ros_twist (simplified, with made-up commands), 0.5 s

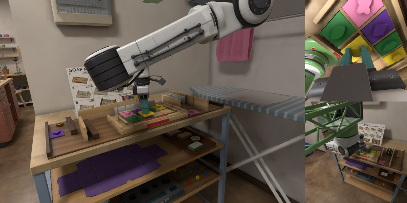R 701 134 912, 7 -6 -100, 91 -40 9, 27. Base. Camera -27 427 1162, 88 -40 -26, -43 -90 -5

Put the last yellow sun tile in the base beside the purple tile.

twist: {linear: {x: 0.000, y: 0.003, z: -0.012}, angular: {x: -0.01, y: -0.01, z: 0.00}}
gripper: {position: 0.013}
cmd_vel: {linear: {x: 0.000, y: 0.000}, angular: {z: 0.000}}
